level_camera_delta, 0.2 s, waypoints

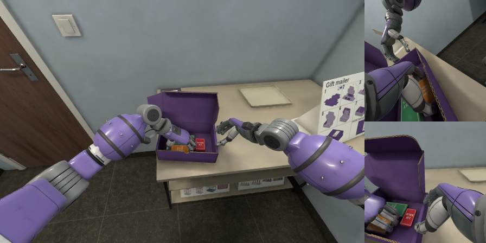R 147 451 356, -58 81 4, 13 4 99, 56, tips 18 11 125, 21 82 126, 4 82 125, -12 83 122. L -10 520 333, 0 100 1, -100 0 5, 72, tips 15 -3 124, 21 -90 125, 4 -90 124, -12 -90 121. Base. Camera 1358, 0 71 70, 100 0 0

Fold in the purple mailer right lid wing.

R498510499500500499499t494502500i499501500m500500500r499500499 L499499500499500500501t500501500i500499500m500498500r500499500 B500500500
